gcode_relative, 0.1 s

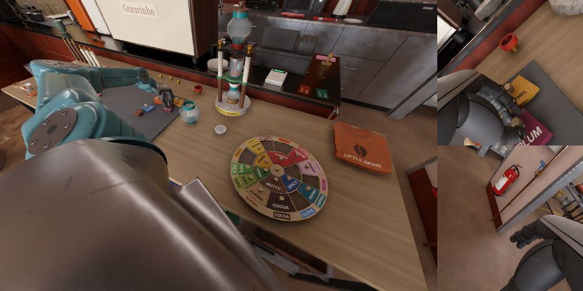R 328 -460 202, 0 0 -100, 94 -34 0, 96, tips 15 -12 123, 21 106 124, 4 106 125. L 316 760 40, 0 0 -100, -87 -50 0, 14, tips 15 -33 124, 24 -62 125, 7 -62 125. Base. Head 52 52. Camera 113 59 523, 39 49 -78, 78 -62 0

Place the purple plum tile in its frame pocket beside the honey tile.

T2 G91 G1 X-0.2 Y0.4 Z-0.7 A0.0 B0.0 C0.2 S7.1
T2 M100 (thumb) 0.0 -2.2 0.0
T2 M100 (index) -0.5 1.0 -0.1
